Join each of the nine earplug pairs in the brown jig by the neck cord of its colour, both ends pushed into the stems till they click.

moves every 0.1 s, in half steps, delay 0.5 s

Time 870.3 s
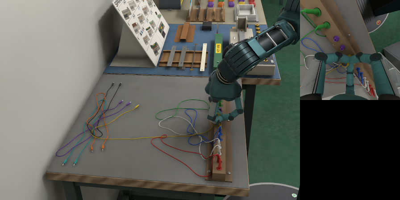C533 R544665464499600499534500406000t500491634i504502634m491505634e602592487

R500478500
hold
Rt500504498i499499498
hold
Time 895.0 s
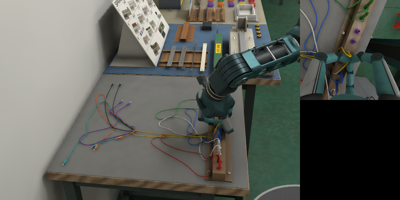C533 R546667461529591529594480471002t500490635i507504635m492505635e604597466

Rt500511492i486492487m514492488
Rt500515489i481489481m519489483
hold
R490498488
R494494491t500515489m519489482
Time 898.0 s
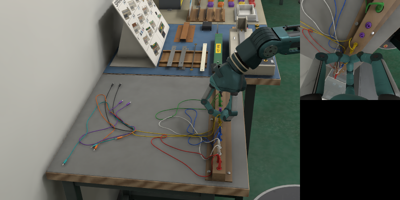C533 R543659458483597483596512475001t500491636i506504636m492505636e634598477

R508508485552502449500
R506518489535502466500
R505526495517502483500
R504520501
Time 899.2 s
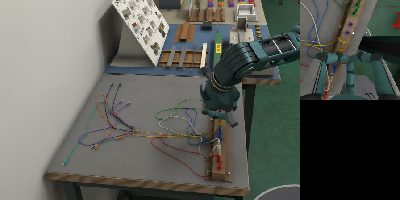C533 R547658456529591529594480471001t500491636i506504636m492505636e605597465

R492526515t500509494i490494491m512493491
R497520507500500500500t500508495i491495492m511494492
R500514502t500507495i492495493m510494493
R500510500m509494493
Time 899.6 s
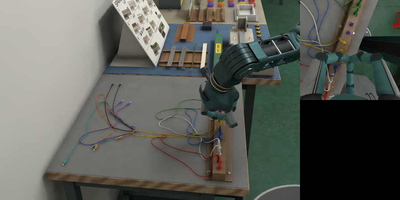C533 R547659456528591529594480471001t500491636i506504636m492505636e605597466

R500510500t500506496i493496494
R500514500m509495494
R500516500t500505497i494497495m508495495
R498516498
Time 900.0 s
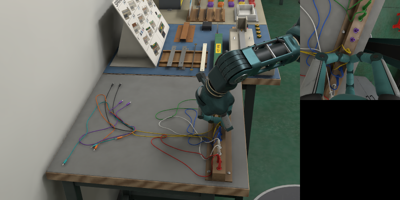C533 R545664460529591529594480472001t500491636i506504636m492505636e604597466

R495512497i495497496m507495496
R493508493
R490506491
R488504490
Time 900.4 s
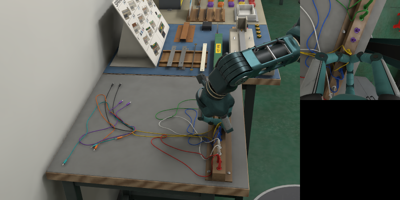C533 R545666460528591529594480472001t500490636i506503636m492505636e604597466

R486504488
R486504488
R486504488
hold
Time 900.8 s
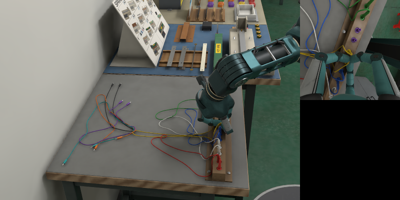C533 R545667460528591529594480471001t500490635i506504636m492505635e603597466

hold
Rt500507496i491495493m510494493
Rt500512492i485491487m515491487
Rt500515489i481489481m520489482
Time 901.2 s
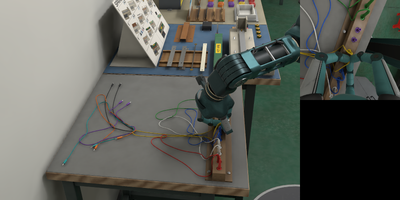C533 R545666460529591529594480471001t500490636i507504636m492505636e602596465

Rt500515488i480489481
R490500491
R497496496
R500490500
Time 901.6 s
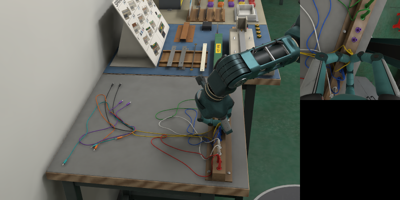C533 R545666460529591529594479471002t500491636i507504636m492505636e602596465

R502480500
R502468502498500502500
R502462502495500505500t500512491i485491486m516491486
R500474500479500520500t500511492i487492487m515492488
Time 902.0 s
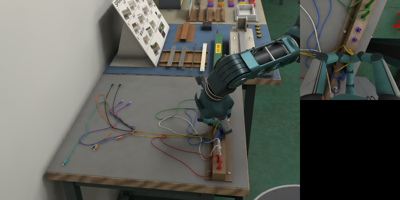C533 R545666460529591529594480471000t500491636i506504636m492504636e602597465

R498488498461498537500
R498496498453498546500t500512491i486492486m516491487
R498498498453498546500t500513490i484491484m517490485
R500500498462498539500t500515488i483490482m519489482
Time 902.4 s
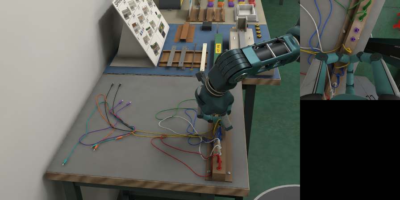C533 R545662460528592528594480472000t500491636i506503636m492505636e605597466

R498502498472500529500i482489481m520488482
R498502498484500515500t500514489i483490483m518489484
R498502498495500505500t500513491i485491486m517490486
Rt500511492i487492488m515491488
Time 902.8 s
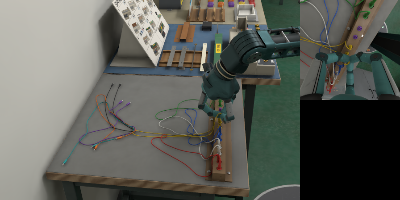C533 R544659459505600505597496476000t500491636i506503636m492505636e620599474

hold
hold
R500504500505500495500
R497512496512500488500
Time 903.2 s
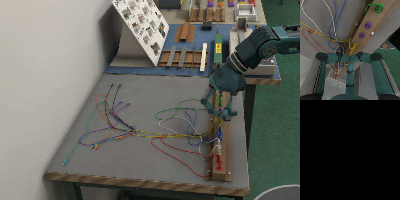C533 R543659458484597483596512475000t500491636i506503636m492505636e633598477

R495518497510500488500
R496520499505500493500
R500518500
R502512500
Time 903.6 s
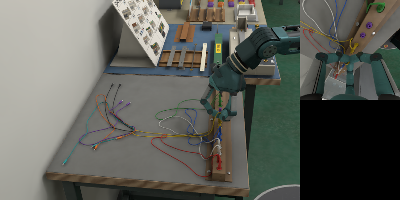C533 R543659458483597483596512475000t500491636i506503636m492505636e634598477

R502506502
R502506502t500513491i485491486m517490486
R502506502t500514489i483490483m518489484
R503508504t500516488i482489481m520488482
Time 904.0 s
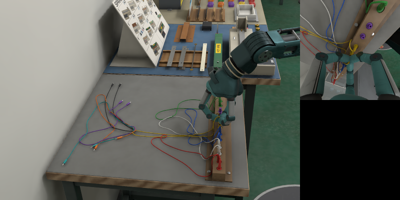C533 R542662457490599489597507476000t500491636i506503636m492505636e629599476

R504510501m520488481
R504510501
R504512501
R502514500
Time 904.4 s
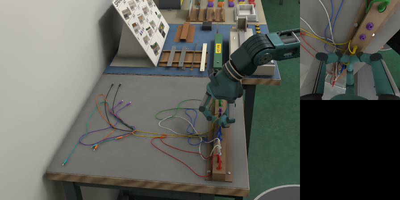C533 R542664458490599489597507476000t500491636i505503636m492505636e628599476

R502514500
R504514499
R504516501
R507518503
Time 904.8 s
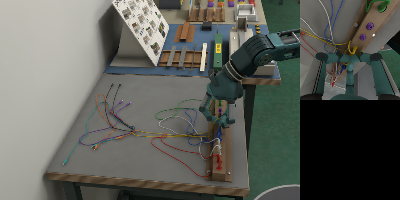C533 R542664458489599489597508476000t500491636i505503636m492505636e629599476

R507516503
hold
hold
R504510501t500511493i487493489m514492489
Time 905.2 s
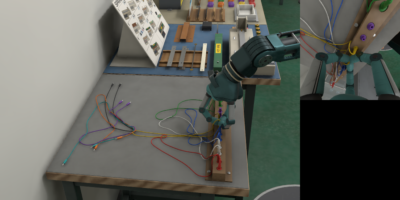C533 R542665457489599489597508476000t500491636i505503636m492505636e628599476

R504504501t500503499i496498498m504498498
R502502500t500499500i501500500m500500501
R502502500502500498500t500499500m499500500
R502498500507500495500t500498499i502501500m499501500
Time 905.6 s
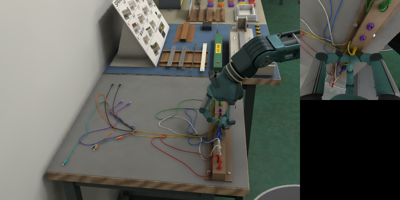C533 R542665458489599489597508476000t500491636i505503636m492505636e629599476

R500496500511500490500t500498499i503501499m498501499
R498492500512500486500t500496500i506503500m497502500
R498492500514500486500t500496500m496502500
Rt500498500m498501500
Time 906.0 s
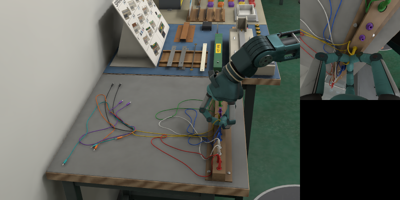C533 R543665458490599489597507476001t500489637i505503636m491505636e629599476

Rt500501500
Rt500501500
Rt500505500i496498500m504498500
Rt500505500
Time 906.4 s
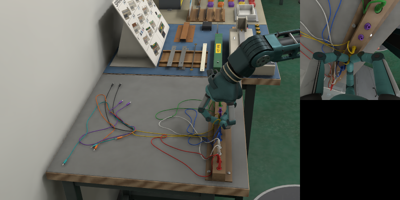C533 R543664458496600496597502476008t500486636i509505636m489506636e625599475

R498500500t500505500i496498500m504498500
Rt500502500i496497500m502499500
Rt500499500i496497500m499500500
Ri496497500
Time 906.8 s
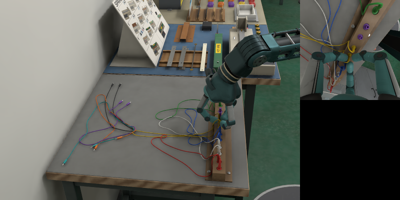C533 R543663458500600500597500476013t500485636i512507636m487508636e623599475

Ri498499500
Rt500506496i494497494m507496495
Rt500509494i491495491m512493492
Rm510494493
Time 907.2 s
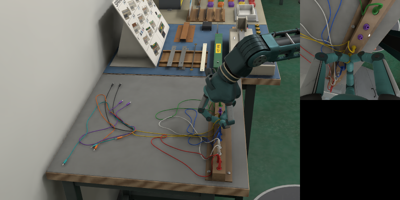C533 R543663458500600500597500476005t500490637i508505637m490506637e623599475

R500502500t500508495i490495492m511493492
R502506500t500510494i489494490m513492490
R502510500t500510493i488493489
R504512501t500511492i487493488m515492488
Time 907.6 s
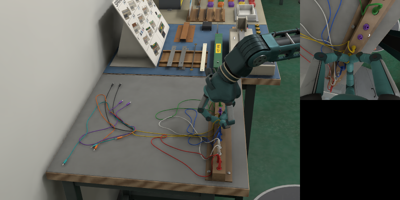C533 R543663458500600499597500476004t500488637i505503637m489506637e623599475

R504512501t500512491i486492486m516491487
R504512501t500513490i484491484m518490485
R504514501t500514490
hold
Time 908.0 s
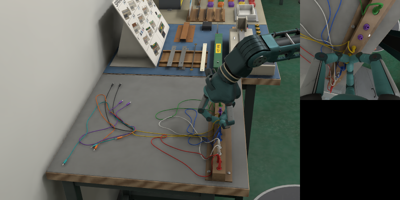C533 R543664458500600499597500476001t500490636i504502636m490506636e623599475

hold
R504510499t500512491i486492486m516491486
R504506499t500503496i496498494m507496494
R502504500t500494500i508505499m497502499
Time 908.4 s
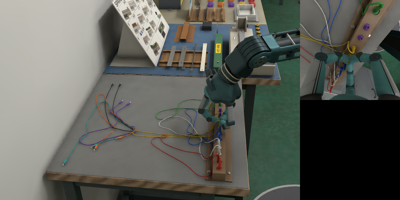C533 R543664458499600499597501476001t500490636i504503635m490506636e623599475

R500500500t500490501i513507501m493504501
R500496500t500490502i514508503m491505502
R500492500i507504502
R502474502t500499500m498501501
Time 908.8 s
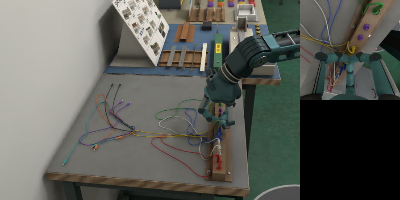C533 R543664458499600499597501476001t500490636i504502635m490506636e623599475

R499452504500506500500
R477442508499528504500
R448442507495556507500t500504500i498499500m503499500
R416452498491582510500t500502499i498499499m502499498
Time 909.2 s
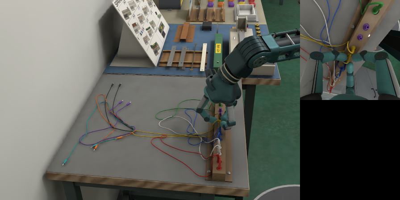C533 R543664458500600500597500476019t500481636i515509636m485509636e623599475

R391462488487598510500t500506497i493496496m508495495
R377468482484604511500t500502500i497498500m503499500
R377470482481604509500t500503498i495497497m505497497
R388474486479596508500t500499502i501501503m499501503
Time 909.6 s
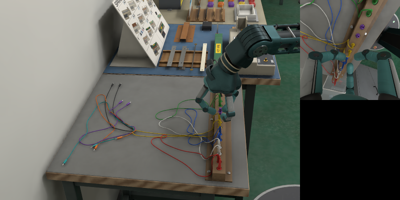C533 R541655459498600499595501468023t500480636i517510636m483510637e622599474

R405484489481584507500t500502500i497498499m503498499
R440506492487554504500t500506497i492495495m508495495
R473526496494526501500t500499501i502501501m498501501
R494522499t500497502
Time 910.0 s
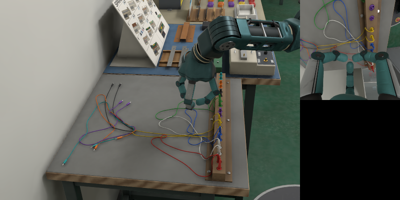C533 R520646457488599493552501415012t500485635i512507634m488507634e598595467

R498506498498502502500
R500500500
hold
B501500500
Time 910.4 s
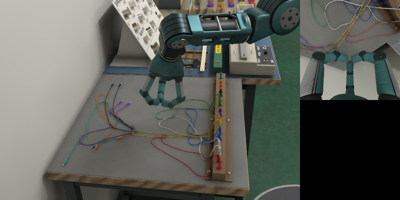C533 R500643454479597491498490401009t500486635i511506635m490506635e574583461

B509500500
B524500500
B539500500
B548500500
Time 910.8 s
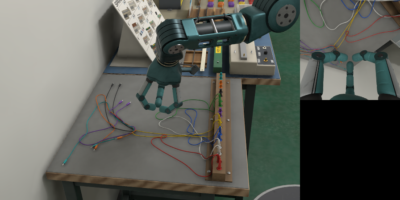C533 R498646454478597490491488401014t500485636i513508636m487507636e573582460

B551500500
B547500500
B536500500
B520500500
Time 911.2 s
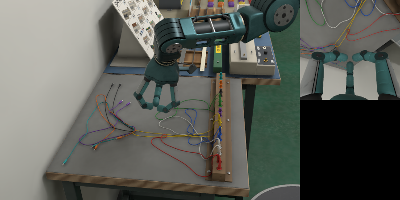C533 R495645455477597490491488401014t500485636i513508636m487507636e568582461

hold
hold
hold
hold
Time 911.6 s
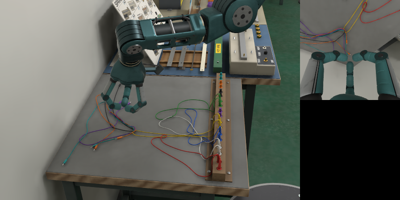C533 R472647458478597490491488401014t500485636i513508636m487507636e547582465

hold
R496504501
R500510500e500510500
R504522499e500526500
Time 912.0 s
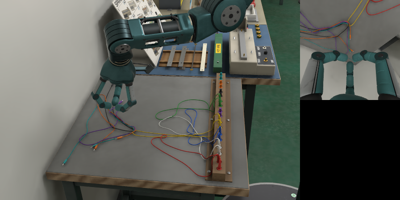C533 R468646459478597490491488401014t500485636i513508636m487508636e542582466

R502538500e500538500
R500550500e500542500
R498552500e500542500
R498546500e500540500
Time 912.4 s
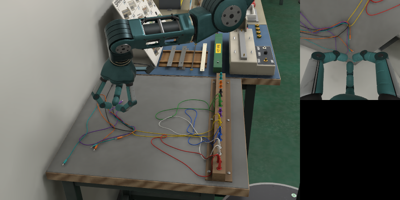C533 R467647459478597490491488401014t500485636i513508636m487508636e543582465

R500538500e500540500
R500534500e500540500
R502524500e502540500
R500510500
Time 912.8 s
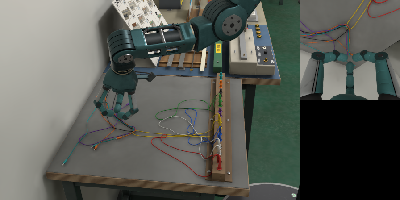C533 R468654459478597490491488401014t500485636i513508636m487508636e542589465

hold
hold
hold
hold
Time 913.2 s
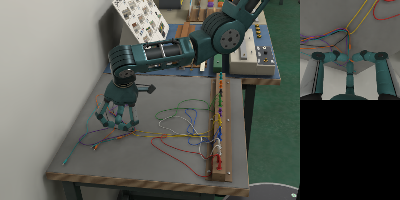C533 R468664459478597490491488401014t500485636i513508636m487508636e542598465

R496516499501500496500
R491532497503500493500
R491534497503502493500
R495528497503502495500
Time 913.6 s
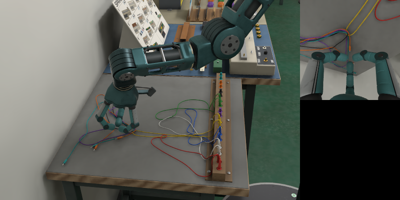C533 R468665459478597490491488401014t500485636i513508636m487508636e543601465

R498520498502500498500
R502514500
R504508497500494500500
R505502495500488500500
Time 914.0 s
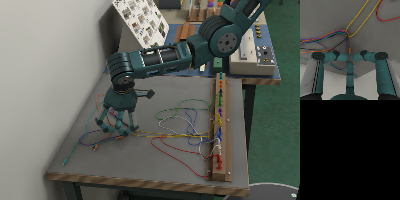C533 R467668459480598491491489401014t500485636i513508636m487508636e539598464

R505500493500484500500
R505500493500484500500
R505500493500484500500
R505500493500484500500
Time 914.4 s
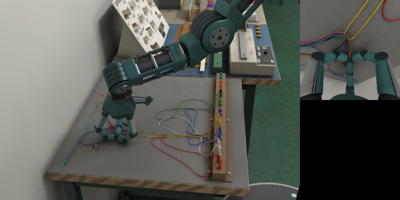C533 R467673458482598492490490401014t500485636i513508636m487508636e535595463

R507500493500486500500
R507500493500486500500
R505500493500484500500
R507502493500484500500
